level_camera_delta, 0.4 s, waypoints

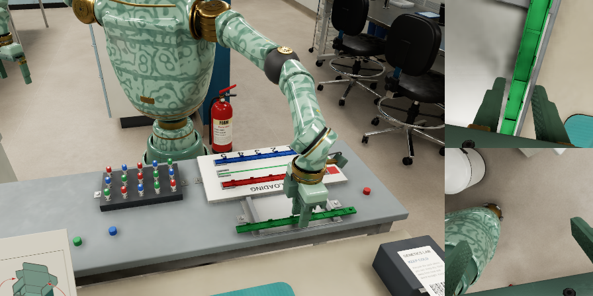R -734 492 1138, 0 100 0, -92 0 40, 110. L 178 578 552, 1 100 0, 21 0 -98, 30. Base. Camera 1457, 0 57 82, 100 0 0

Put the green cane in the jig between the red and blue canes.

R500500500 L500500501500500500470
